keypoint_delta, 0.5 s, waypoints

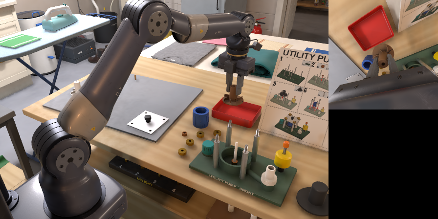R 219 496 911, 0 100 -1, 73 -1 -69, 26. Base. Camera 651, -2 53 85, 100 4 0

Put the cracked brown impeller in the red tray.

R513553592518500485478501519 B500500500
